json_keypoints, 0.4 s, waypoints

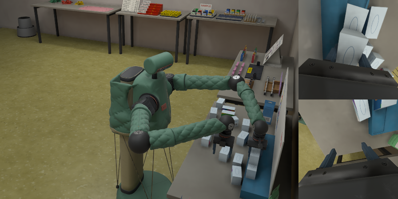R 654 -404 249, 0 0 -100, 100 0 0, 79. L 832 -215 156, 0 0 -100, -100 0 0, 54. Base. Camera 825 -1901 1334, -35 82 -46, 92 39 1
{"right": {"points": [654.6, -403.8, 368.9, 604.8, -404.3, 248.9, 704.0, -403.9, 248.8]}, "left": {"points": [832.0, -215.1, 276.0, 795.1, -214.8, 155.9, 869.3, -214.7, 156.1]}, "base": [0.0, 0.0, 0.000]}

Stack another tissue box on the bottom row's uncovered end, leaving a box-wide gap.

{"right": {"points": [654.2, -405.8, 368.5, 604.7, -404.4, 248.5, 703.9, -404.8, 248.6]}, "left": {"points": [832.4, -213.9, 276.0, 782.6, -214.2, 156.0, 881.9, -213.9, 155.9]}, "base": [-0.1, 0.0, 0.000]}
